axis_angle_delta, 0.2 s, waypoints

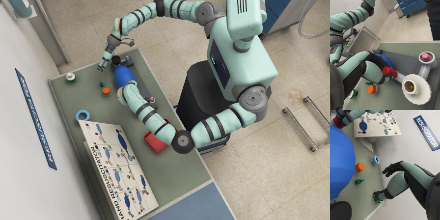R 584 -224 137, 43 2 -90, 56 78 28, 57, tips 12 5 104, 20 74 105, 5 74 105. L 480 -56 101, 1 0 -100, 27 96 0, 17, tips 14 -25 104, 20 -55 105, 4 -54 105. Base. Camera 576 465 1156, -19 -34 -92, -95 30 8

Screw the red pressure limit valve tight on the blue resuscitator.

right position: 0.0 -0.1 0.0; gripper: 5.7; thumb: 0.0 0.0 0.0; index: 0.0 0.0 0.0; middle: 0.0 0.0 0.0
left position: -0.1 -0.2 0.1; rotation: -0.02 0.02 -1.00 18.7; gripper: 0.2; thumb: 0.1 -2.5 -1.0; index: -0.2 1.3 -0.4; middle: 0.0 1.3 -0.6
base: 0.0 0.0 0.0
